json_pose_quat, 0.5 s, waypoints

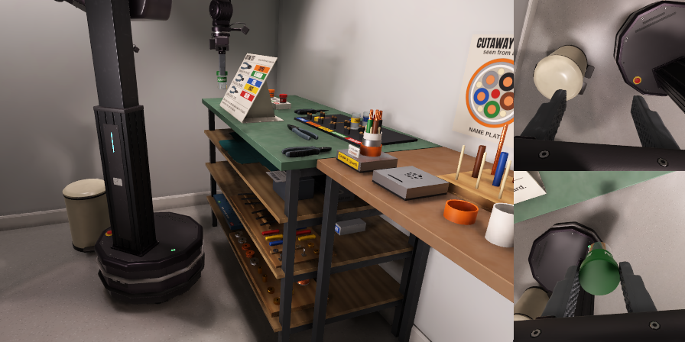R -26 -430 1071, 0 0 -100, -87 -50 0, 40. L 234 284 980, 0 0 -100, -50 -87 0, 66. Base. Camera -1233 -1069 1187, 87 35 -35, 38 -92 2
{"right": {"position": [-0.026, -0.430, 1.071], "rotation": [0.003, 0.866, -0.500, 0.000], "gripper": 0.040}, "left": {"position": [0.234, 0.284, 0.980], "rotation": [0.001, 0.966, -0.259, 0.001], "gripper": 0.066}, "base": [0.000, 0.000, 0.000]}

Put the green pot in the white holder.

{"right": {"position": [-0.029, -0.433, 1.070], "rotation": [0.000, 0.866, -0.500, 0.000], "gripper": 0.001}, "left": {"position": [0.232, 0.280, 0.981], "rotation": [-0.001, 0.966, -0.259, 0.001]}, "base": [-0.001, -0.003, 0.002]}
